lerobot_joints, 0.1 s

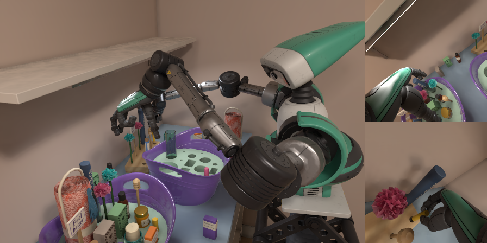R joints 106 25 -119 51 75 -68 83, 708 -303 122, 0 0 -100, 64 -77 0, 8, tips 15 37 124, 23 59 125, 6 61 125, -10 41 57, -21 40 52. L joints 140 69 -100 110 90 -85 41, 480 276 379, 0 0 -100, -100 0 0, 96, tips 15 12 123, 24 -105 124, 6 -106 125, -10 -40 66, -22 -39 60. Torso joints 250. Base. Camera 135 889 684, 30 -88 -37, -95 -32 -2
{"right_j1.pos": 106.5, "right_j2.pos": 24.8, "right_j3.pos": -119.4, "right_j4.pos": 50.6, "right_j5.pos": 75.3, "right_j6.pos": -68.1, "right_j7.pos": 83.1, "right_grip.pos": 9, "right_thumb_x.pos": 15.1, "right_thumb_y.pos": 36.8, "right_thumb_z.pos": 124.3, "right_index_x.pos": 23.5, "right_index_y.pos": 59.0, "right_index_z.pos": 125.5, "right_middle_x.pos": 5.7, "right_middle_y.pos": 61.0, "right_middle_z.pos": 125.1, "right_ring_x.pos": -9.5, "right_ring_y.pos": 40.9, "right_ring_z.pos": 57.4, "right_little_x.pos": -21.4, "right_little_y.pos": 40.3, "right_little_z.pos": 52.1, "left_j1.pos": 139.5, "left_j2.pos": 68.6, "left_j3.pos": -99.7, "left_j4.pos": 109.7, "left_j5.pos": 90.5, "left_j6.pos": -85.2, "left_j7.pos": 40.9, "left_grip.pos": 100, "left_thumb_x.pos": 15.1, "left_thumb_y.pos": 12.3, "left_thumb_z.pos": 123.0, "left_index_x.pos": 23.9, "left_index_y.pos": -105.4, "left_index_z.pos": 124.3, "left_middle_x.pos": 5.9, "left_middle_y.pos": -106.2, "left_middle_z.pos": 125.3, "left_ring_x.pos": -9.9, "left_ring_y.pos": -40.0, "left_ring_z.pos": 66.3, "left_little_x.pos": -21.5, "left_little_y.pos": -38.8, "left_little_z.pos": 60.0, "t1.pos": 249.9, "forward.pos": 0.0, "left.pos": 0.0, "turn_left.pos": 0.0}

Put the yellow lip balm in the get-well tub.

{"right_j1.pos": 107.2, "right_j2.pos": 25.2, "right_j3.pos": -119.2, "right_j4.pos": 51.4, "right_j5.pos": 75.3, "right_j6.pos": -68.7, "right_j7.pos": 83.1, "right_grip.pos": 0, "right_thumb_x.pos": 16.1, "right_thumb_y.pos": 45.1, "right_thumb_z.pos": 121.7, "right_index_x.pos": 22.5, "right_index_y.pos": 54.1, "right_index_z.pos": 123.3, "right_middle_x.pos": 5.6, "right_middle_y.pos": 56.3, "right_middle_z.pos": 123.2, "right_ring_x.pos": -10.5, "right_ring_y.pos": 41.8, "right_ring_z.pos": 56.7, "right_little_x.pos": -21.4, "right_little_y.pos": 41.3, "right_little_z.pos": 51.2, "left_j1.pos": 139.5, "left_j2.pos": 68.6, "left_j3.pos": -99.7, "left_j4.pos": 109.7, "left_j5.pos": 90.5, "left_j6.pos": -85.2, "left_j7.pos": 40.9, "left_grip.pos": 100, "left_thumb_x.pos": 15.1, "left_thumb_y.pos": 12.0, "left_thumb_z.pos": 123.1, "left_index_x.pos": 23.5, "left_index_y.pos": -105.5, "left_index_z.pos": 124.3, "left_middle_x.pos": 5.5, "left_middle_y.pos": -106.2, "left_middle_z.pos": 125.3, "left_ring_x.pos": -9.7, "left_ring_y.pos": -40.1, "left_ring_z.pos": 67.0, "left_little_x.pos": -21.3, "left_little_y.pos": -38.8, "left_little_z.pos": 59.8, "t1.pos": 249.9, "forward.pos": 0.1, "left.pos": 0.1, "turn_left.pos": 0.0}
